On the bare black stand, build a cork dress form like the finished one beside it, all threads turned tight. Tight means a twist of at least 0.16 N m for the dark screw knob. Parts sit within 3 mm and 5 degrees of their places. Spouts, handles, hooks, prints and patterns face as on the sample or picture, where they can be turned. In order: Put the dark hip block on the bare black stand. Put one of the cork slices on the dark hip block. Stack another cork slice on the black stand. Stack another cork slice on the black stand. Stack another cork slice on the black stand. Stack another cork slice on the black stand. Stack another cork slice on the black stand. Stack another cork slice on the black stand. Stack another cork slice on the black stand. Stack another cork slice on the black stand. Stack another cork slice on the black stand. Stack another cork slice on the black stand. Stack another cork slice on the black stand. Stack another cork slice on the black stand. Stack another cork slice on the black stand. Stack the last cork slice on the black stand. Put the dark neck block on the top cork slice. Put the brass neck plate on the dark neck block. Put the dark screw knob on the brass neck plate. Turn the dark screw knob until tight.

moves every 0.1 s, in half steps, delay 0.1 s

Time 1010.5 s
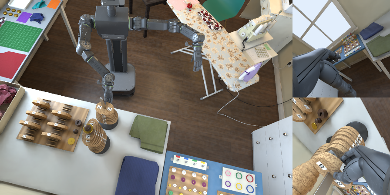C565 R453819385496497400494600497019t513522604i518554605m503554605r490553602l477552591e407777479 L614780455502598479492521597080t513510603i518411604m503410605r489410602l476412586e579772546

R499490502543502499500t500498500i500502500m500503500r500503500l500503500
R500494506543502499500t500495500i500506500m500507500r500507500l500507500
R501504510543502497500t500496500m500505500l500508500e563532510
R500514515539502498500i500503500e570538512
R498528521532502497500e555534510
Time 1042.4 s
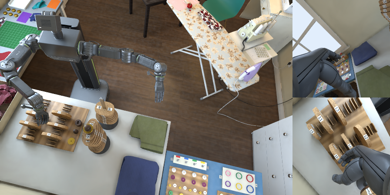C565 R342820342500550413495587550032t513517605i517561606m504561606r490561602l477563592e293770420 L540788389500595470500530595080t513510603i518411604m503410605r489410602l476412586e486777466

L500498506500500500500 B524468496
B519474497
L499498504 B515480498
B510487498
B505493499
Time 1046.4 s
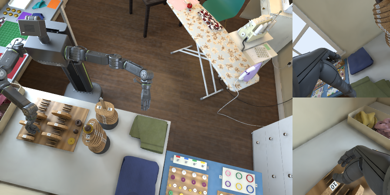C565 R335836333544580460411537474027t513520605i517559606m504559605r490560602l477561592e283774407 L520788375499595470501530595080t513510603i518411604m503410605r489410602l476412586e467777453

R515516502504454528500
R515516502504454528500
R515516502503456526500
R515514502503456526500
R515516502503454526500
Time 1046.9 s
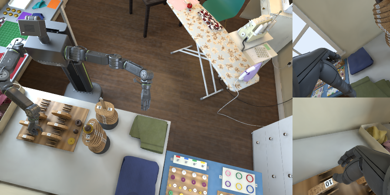C565 R338840333539589475417521448027t513520605i517559606m504559605r490560602l477561592e286775407 L520788375499595470501530595080t513510603i518411604m503410605r489410602l476412586e467777453

R517516502503454526500e515528496
R517516502503454526500e511538495
R517516502503454526500e509542495
R515516502503456526500e510540497
R515516502503456526500e512544497
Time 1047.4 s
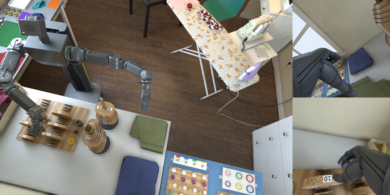C565 R341844333527595488435509424027t513520605i517559606m504559605r490560602l477561592e288780406 L520788375499595470501530595080t513510603i518411604m503410605r489410602l476412586e467777453

R518516504503454526500e510548497
R518516504503454526500e511550501
R516516504503456526500e515548500
R516516504502458524500e513546503
R513514503502462522500e519536501
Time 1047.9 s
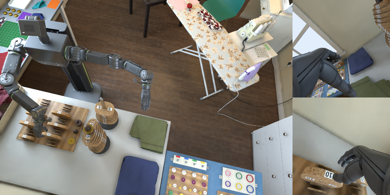C565 R344847334512599497461501408027t513520605i517559606m504559605r490560602l477561592e290788406 L520788375499595470501530595080t513510603i518411604m503410605r489410602l476412586e467777453

R509510504502472516500e513530503
R505508503501480512500e511522503
hold
hold
hold
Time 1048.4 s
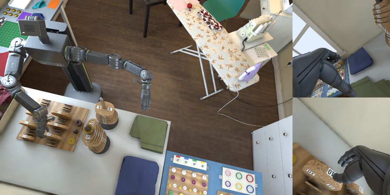C565 R346850334500600499480499402027t513520605i517559606m504559605r490560602l477561592e291794406 L520788375499595470502530595080t513510603i518411604m503410605r489410602l476412586e467777453

hold
R499514504
R499532504
R499550504e510538508
R499556504e513546509
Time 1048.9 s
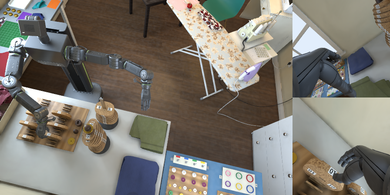C565 R346853334500600499480499402027t513520605i517559606m504559605r490560602l477561592e292795406 L520788375499595470501530595080t513510603i518411604m503410605r489410602l476412586e467777453

R499554504499498498500e512546507
R499546504e512536507
R499534502
R499522502
R499512502
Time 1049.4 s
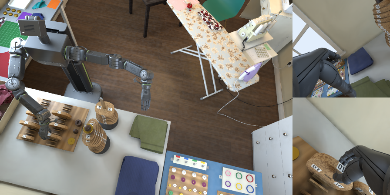C565 R347863334501600499481499402027t513520605i517559606m504559605r490560602l477561592e294803408 L520788375499595470501530595080t513510603i518411604m503410605r489410602l476412586e467777453

hold
hold
Rt500503500i500496500m500497500r500497500l500497500
Rt500505500i500494500m500495500r500495500l500495500
Rt500505500i500493500m500495500r500495500l500495500
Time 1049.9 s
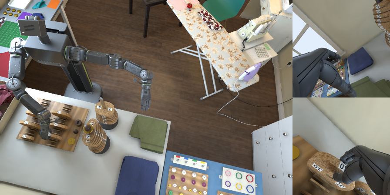C565 R347864334501600499481499402024t513521605i517557606m504557605r490558602l477559592e294804408 L520788375499595470501530595080t513510603i518411604m503410605r489410602l476412586e467777453

Rt500505500i500493500m500495500r500495500l500495500
Rt500501499i500497499m500499499r500495500l500494500
Rt500509497i500494498m500498499r500493500l500494500
Rt501518494i500491496m500497498r500498499
Rt502524492i500489496m500495498r500497499
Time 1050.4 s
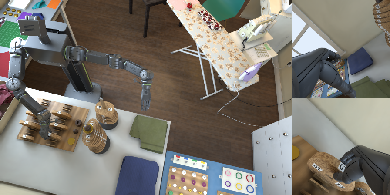C565 R347864334501600499481499402019t513522605i518552606m504553605r489552603l476551592e294804408 L520788375499595470501530595080t513510603i518411604m503410605r489410602l476412586e467777453

Rl501498499
hold
R499498502500502500500
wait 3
R497492505
R497486505
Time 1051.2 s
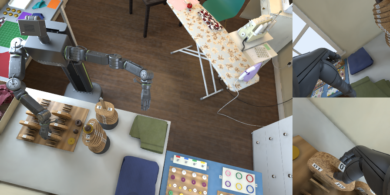C565 R347864334501600499481499402017t513523604i518552605m504553604r489552603l477551592e294804408 L520788375499595470501530595080t513510603i518411604m503410605r489410602l476412586e467777453

R497472503
R495458504499502498500
R489444505498506494500
R480436510497512488500
R466432511497520480500
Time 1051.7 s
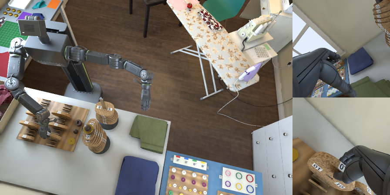C565 R346858334502600499480499402017t513523604i518552605m504553604r489552603l477551592e292801407 L520788375499595470501530595080t513510603i518411604m503410605r489410602l476412586e467777453

R452432515495526472500
R445434517495532468500r501496499e414464505
R439434521494534464500e416454504
R437434521494536464500e416444511
R438434523494536462500e417440514
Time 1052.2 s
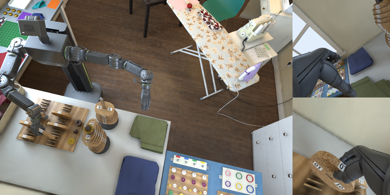C565 R338845336519598494463501407017t514523604i518553605m503553604r490551603l477550592e277794407 L520788375499595470502530595080t513510603i518411604m503410605r489410602l476412586e467777453

R437436521494538462500e419452522
R435438522494538462500e425466522
R432442518494538462500
R429446515494536462500t499522492i499488496l500500501
R425450512494536462500
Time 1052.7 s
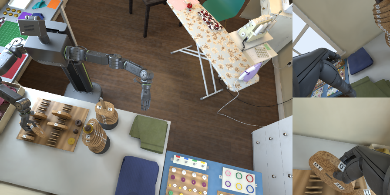C565 R327833340540590482442509419017t514523604i518553605m503552604r490551603l477550591e260786411 L520788375499595470502530595080t513510603i518411604m503410605r489410602l476412586e467777453

R424452510494536462500
R424454510494536464500t499521493r500496498l500498499
R424456510494536464500
R424456510494536464500
R425456512494536462500
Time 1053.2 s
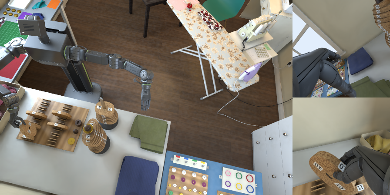C565 R311822341556575465427525437017t514523604i518553605m503552604r489551602l477549592e243786420 L520788375499595470501530595080t513510603i518411604m503410605r489410602l476412586e467777453

R424456510492536463500
R424456510492538463500
R424456510492536463500
R424456510494536462500
R427456512494536462500
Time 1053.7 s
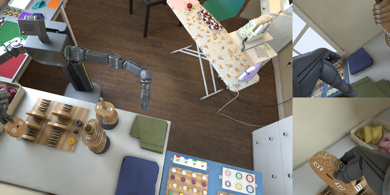C565 R296813342562558446421542455017t514523604i518553605m503552604r489550602l477549592e233787430 L520788376499595470501530595080t513510603i518411604m503410605r489410602l476412586e467777453

R427456512494536462500
R428454511492538465500
R431452513492538465500t498522492r501498499
R433450514492536463500
R434448516492536463500
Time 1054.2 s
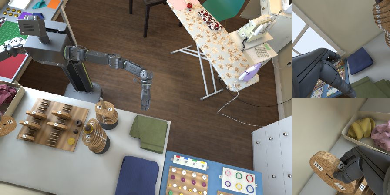C565 R284804343559541430424558471017t514523604i518553605m503552604r489551602l477549592e227787436 L520788376499595470501530595080t513510603i518411604m503410605r489410602l476412586e467777453

R434448516492536463500
R434448518494536462500
R436448517494536462500
R436446517494538462500
R436446515492538463500
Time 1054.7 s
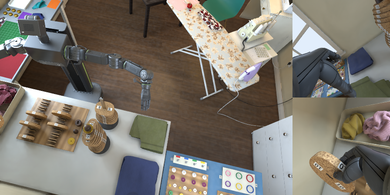C565 R269793345546522414438577487017t513523604i518553605m503552604r490551602l477549592e221786445 L520788376499595470501530595080t513510603i518411604m503410605r489410602l476412586e467777453

R436446515492538463500
R436446515492536463500e488484524 Le498500499
R438446517492536465500
R438444517492536465500
R438444515492536463500
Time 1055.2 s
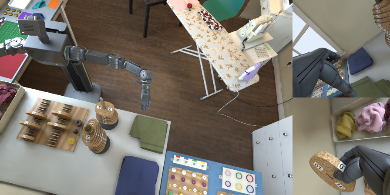C565 R257783347529510405455589496017t513523604i518553605m503552604r490551602l476549592e219784449 L520788376499595470501530595080t513510603i518411604m503410605r489410602l476412586e467777453

R438446515492538463500
R438446515492538463500e495478514
R438446515494538462500e496468516
R438444515492536463500e496464518
R442448514493534467500e499470511
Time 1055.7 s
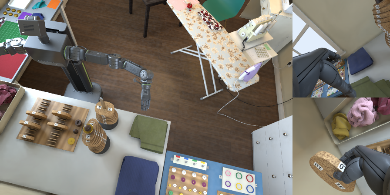C565 R243771350502501400481598500017t513523604i518553605m503552604r490551602l476550592e218779453 L520788375499595470501530595080t513510603i518411604m503410605r489410602l476412586e467777453

R447454512494530471500e500474508
R459464511496524476500e501480504
R471474508495516483500e501484504
R483486507497510490500t498521493l501499500
R491492505
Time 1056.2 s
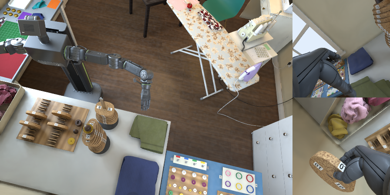C565 R234763352484498401499600498017t513523604i518553605m503552604r490551602l476550592e218775454 L520788376499595470501530595080t513510603i518411604m503410605r489410602l476412586e467777453

hold
hold
hold
hold
B499502500
B497507500
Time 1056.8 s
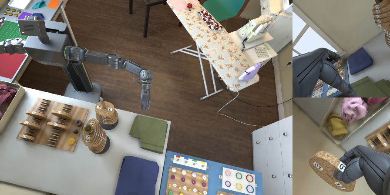C565 R234762352483498401500600498017t513523605i518553605m503552604r490551602l477550592e218775454 L520788376499595470502530595080t513510603i518411604m503410605r489410602l476412586e467777453

B495512500
B493517500
B491521500
B489526500
B487531500
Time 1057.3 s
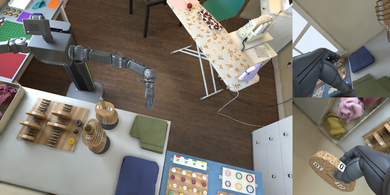C565 R242762354483498401500600498017t513523605i518553605m503552604r490551602l477550592e225775456 L528788378499595470502530595080t513510603i518411604m503410605r489410602l476412586e474777455

B486535500
B484539500
B482543500
B480547500
B479550500
